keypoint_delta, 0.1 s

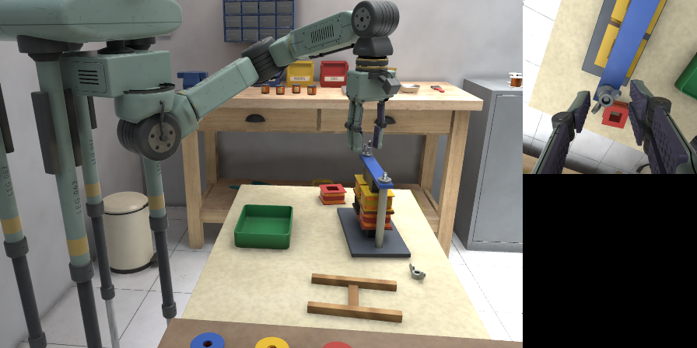R 221 249 904, 0 100 0, -94 0 -34, 43. Base. Camera 429, 0 33 94, 100 1 0

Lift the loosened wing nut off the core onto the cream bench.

R503502502495500477507500521 B500500500
